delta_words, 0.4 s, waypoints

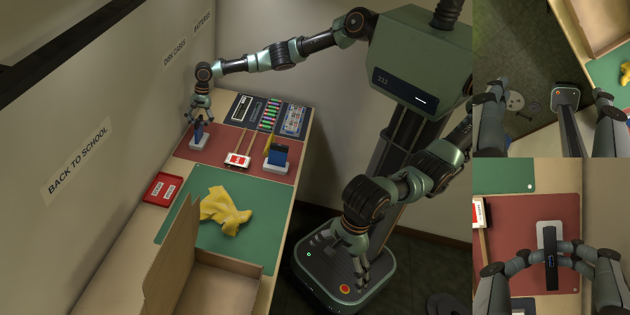R -106 992 1278, -8 97 -22, -96 -2 27, 9, tips 0 -14 127, 12 12 130, -12 12 130. L 285 771 488, 0 100 0, -62 0 79, 126, tips 0 75 145, 12 -74 147, -12 -74 147. Base. Camera 1090, 4 67 74, 100 -6 0

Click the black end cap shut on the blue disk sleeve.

R left 1 up 6 away 1 tipaway 0 close 9t500511495i500490496m500489494 L left 1 down 1 B500500500
